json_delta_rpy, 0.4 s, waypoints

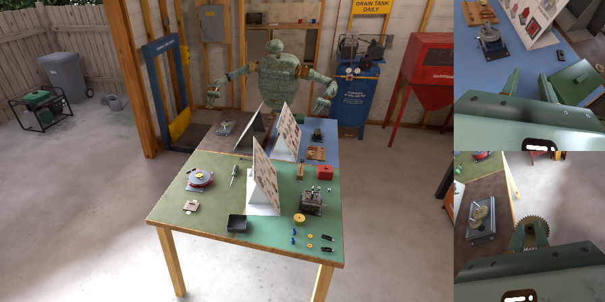R 579 -429 136, 81 12 -57, 15 -99 0, 21. L 324 465 129, 76 -28 -58, -35 -94 0, 38. Base. Camera 2420 947 1150, -69 -46 -56, -53 85 -5

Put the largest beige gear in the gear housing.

{"right": {"position": {"x": -0.1, "y": -0.3, "z": 0.0}, "rotation": {"roll": 0.0, "pitch": -0.1, "yaw": 0.0}, "grip": 0.11}, "left": {"position": {"x": 0.0, "y": -0.2, "z": 0.0}}, "base": {"forward": -2.1, "left": 72.3, "turn_left": 10.9}}
